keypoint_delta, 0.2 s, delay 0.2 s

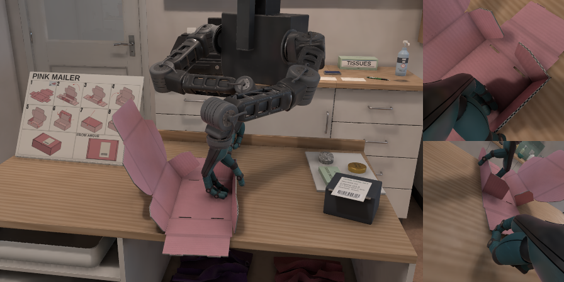R 80 532 1372, -2 100 -1, -51 -2 -86, 0, tips 32 78 94, 28 108 122, 5 41 64, -10 38 59. L 59 512 1050, 59 80 -3, 77 -58 -25, 41, tips 14 -19 125, 21 -74 125, 4 -75 126, -12 -75 121. Base. Camera 547, 0 34 94, 100 0 0

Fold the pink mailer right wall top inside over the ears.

R507484516472497450474488451t500500500i501503499m500499501r500500500 L500501502497502500504497497t502499500i500500500m501501499r500500500 B500500500
